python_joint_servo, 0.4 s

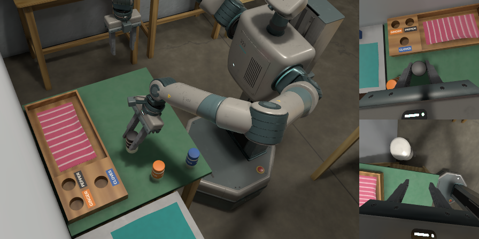R joints 122 53 -106 112 -70 91 -33, 532 -300 169, 1 0 -100, -100 0 -1, 70. L joints 123 21 -121 105 90 -61 81, 674 81 123, 42 0 -91, 0 -100 0, 43. Torso joints 553. Camera 966 669 1212, -37 -45 -81, -86 48 13
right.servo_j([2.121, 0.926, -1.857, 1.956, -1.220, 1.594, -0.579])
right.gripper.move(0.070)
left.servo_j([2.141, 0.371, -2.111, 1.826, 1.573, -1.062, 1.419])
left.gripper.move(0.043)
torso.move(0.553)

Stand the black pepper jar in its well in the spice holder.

right.servo_j([2.122, 0.927, -1.857, 1.956, -1.218, 1.595, -0.579])
left.servo_j([2.034, 0.310, -2.084, 1.440, 1.666, -1.068, 1.099])
left.gripper.move(0.033)
torso.move(0.552)
